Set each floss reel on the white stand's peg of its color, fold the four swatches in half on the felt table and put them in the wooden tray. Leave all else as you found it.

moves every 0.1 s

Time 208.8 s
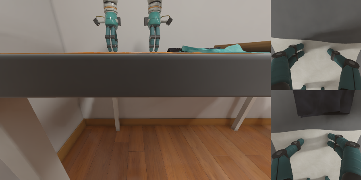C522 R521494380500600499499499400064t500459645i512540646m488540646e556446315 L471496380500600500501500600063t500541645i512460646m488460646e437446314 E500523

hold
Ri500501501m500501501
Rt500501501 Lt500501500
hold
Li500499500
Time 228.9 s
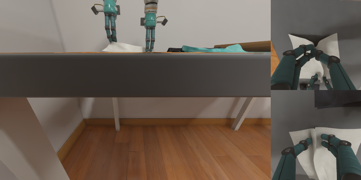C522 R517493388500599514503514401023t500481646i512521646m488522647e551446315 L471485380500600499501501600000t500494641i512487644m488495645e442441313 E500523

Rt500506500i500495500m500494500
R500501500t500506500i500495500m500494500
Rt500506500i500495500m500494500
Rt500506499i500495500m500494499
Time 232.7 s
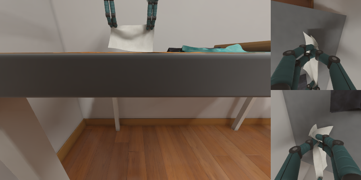C522 R518467393500592539501539408000t500496646i512507647m488508647e559433311 L470466391500593537500463593000t500494641i512487644m488496645e431431309 E500523

R500489503 L499493505504500500500
R501492502502500500500 L500495504503500500500
R500495502502500500500 L501496503503500500500
hold
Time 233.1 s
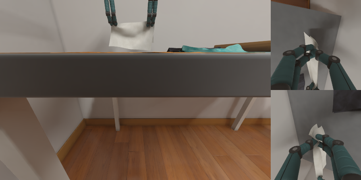C522 R519463394500591542500542409000t500496646i512507647m488508647e559431310 L470464393500591542500458591000t500494641i512487644m488496645e430430309 E500523

hold
R500500500
hold
hold
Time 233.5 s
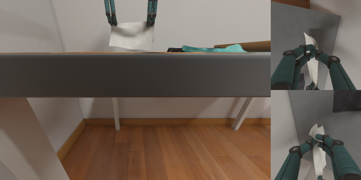C522 R518463394500591542500542409000t500496646i512507647m488508647e559431310 L470464393500591543500457591000t500494641i512487644m488496645e430430309 E500523

hold
hold
hold
hold
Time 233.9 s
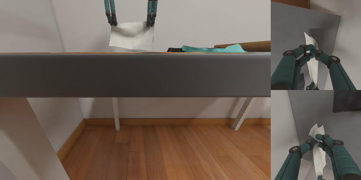C522 R518463394500591542500542409000t500496646i512507647m488508647e559431310 L470464393500591542500458591000t500494641i512487644m488496645e430430309 E500523

hold
hold
R500502498 L500502499
R500503496 L499503497
R501505495499500500500 L499505495
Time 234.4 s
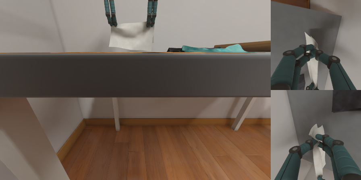C522 R518463393500591542500542409000t500496646i512507647m488508647e560431310 L470465392500591543500457591000t500494641i512487644m488496645e429430309 E500523

R501507493498500500500 L500506494501500500500
R500509491498500500500 L500508492
R500509490498500500500 L500509490501500500500
R501510489498500500500 L500510489502499500500
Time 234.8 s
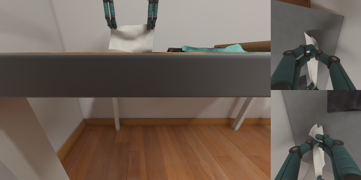C522 R519467389500592540500540408000t500496646i512507647m488508647e564432310 L470469389500590544500456590000t500494641i512487644m488496645e423431308 E500523

R501510489498500500500 L500510490
R501510489498500500500 L500510490501500500500
R500511489498500500500 L499510489
R500511489498500500500 L499510489501500500500
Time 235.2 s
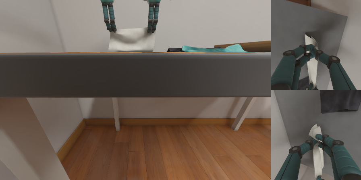C522 R519471385500593538500538407000t500496646i512507647m488508647e569433310 L470472384500589546500454589000t500494641i512487644m488496645e418432306 E500523

R500510489498500500500 L500510490501500500500
R500510489498500500500 L500510490501500500500
R501510489498500500500 L500510490501500500500
R500510489498500500500 L500510490501500500500
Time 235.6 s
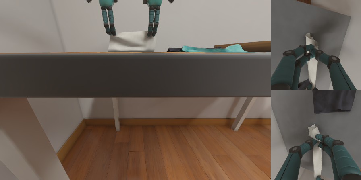C522 R519476380500593536500536407000t500496646i512507647m488508647e573434310 L470477380500588547500453588000t500494641i512487644m488496645e413433305 E500523

R500510489498500500500 L499511490501500500500
R501511489498500500500 L500511490501500500500
R501511489498500500500 L500510490502500500500
R501510489498500501500 L500509490
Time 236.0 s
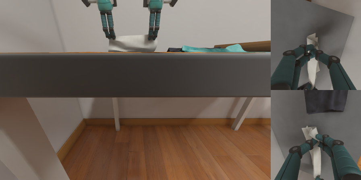C522 R519481375500594533500533406000t500496646i512507647m488508647e576435310 L470482375500587550500450587000t500494641i512487644m488496645e409434304 E500523

R500510489498500500500 L500510489501500500500
R500511490498500500500 L500511490501500500500e494500497
R501511490498500500500 L499511490501500500500i500508497e494500497
R501511489498500500500 L500510490501500500500e495501498
